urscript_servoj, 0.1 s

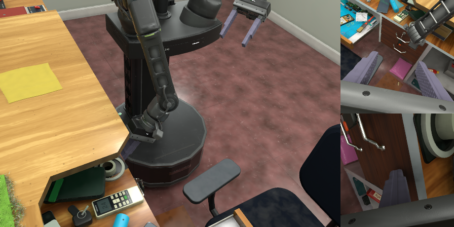R joints 7 55 -7 103 -84 51 64, 479 -401 715, -1 -61 -79, 0 -79 61, 0. L joints -6 -3 2 133 46 34 84, 446 13 1070, 33 -71 -62, -91 -42 0, 70. Torso joints 550. Camera 1132 -641 1578, -61 39 -68, 48 88 7
servoj([0.1289, 0.9601, -0.1237, 1.8041, -1.4710, 0.8851, 1.1088]) # right
rq_move(255) # right
servoj([-0.1124, -0.0605, 0.0389, 2.3133, 0.8102, 0.5944, 1.4703]) # left
rq_move(93) # left
set_torso([0.550])

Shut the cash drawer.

servoj([0.1007, 0.9508, -0.1136, 1.8168, -1.4509, 0.9136, 1.1156]) # right
rq_move(162) # right
